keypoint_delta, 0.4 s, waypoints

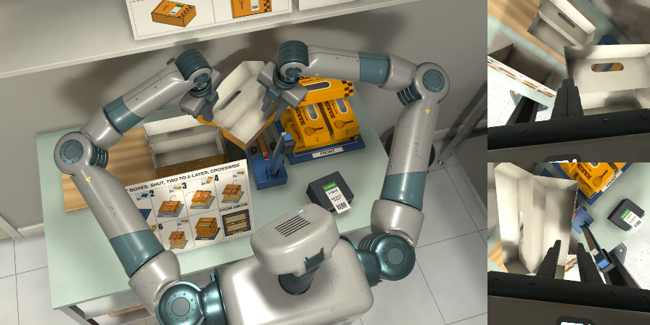R 119 1150 791, -11 99 9, 77 14 -62, 34. L -63 1161 778, 10 99 13, 51 -16 84, 0. Base. Camera 1578, 3 88 48, 100 -3 0

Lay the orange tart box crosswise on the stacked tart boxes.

R492537507508504496508499496 L499500501501500501501500501 B500500500
